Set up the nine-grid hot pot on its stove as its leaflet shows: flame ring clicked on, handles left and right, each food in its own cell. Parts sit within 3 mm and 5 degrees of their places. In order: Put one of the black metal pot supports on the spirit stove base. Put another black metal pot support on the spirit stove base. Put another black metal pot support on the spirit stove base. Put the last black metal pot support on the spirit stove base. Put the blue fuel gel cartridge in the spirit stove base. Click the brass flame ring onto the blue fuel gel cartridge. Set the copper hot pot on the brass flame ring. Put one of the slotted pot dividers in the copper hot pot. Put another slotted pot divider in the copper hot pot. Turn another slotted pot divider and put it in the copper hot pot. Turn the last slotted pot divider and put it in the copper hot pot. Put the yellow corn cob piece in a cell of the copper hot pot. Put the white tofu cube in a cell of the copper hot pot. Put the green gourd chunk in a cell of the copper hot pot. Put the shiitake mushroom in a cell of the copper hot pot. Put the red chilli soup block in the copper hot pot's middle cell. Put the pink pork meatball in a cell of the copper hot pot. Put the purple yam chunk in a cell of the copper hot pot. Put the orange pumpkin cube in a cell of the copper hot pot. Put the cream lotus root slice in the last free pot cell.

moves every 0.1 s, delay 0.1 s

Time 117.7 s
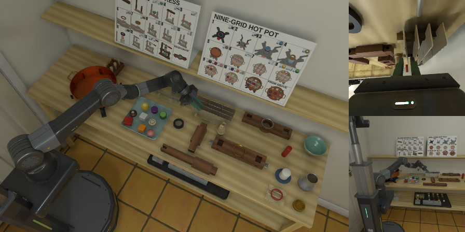C558 R540816463566567467545500589018e426748439

R499513499
R499507500
hold
hold
R498498499500500500482
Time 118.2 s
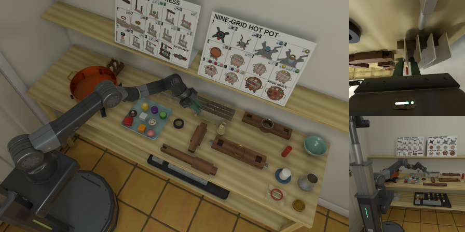C558 R541820463566567467545500589018e427751439

hold
R499499500
hold
hold
hold
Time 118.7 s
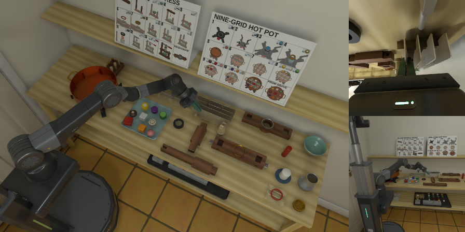C558 R541820463566567467545500589002e427751439

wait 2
R495498493
R493498488
R494498490
R497499496500500500516
R499499500
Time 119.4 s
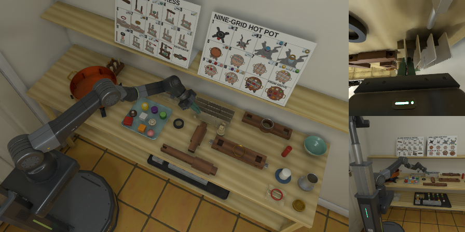C558 R539820460566567467544500590002e426745438

hold
hold
hold
hold
hold
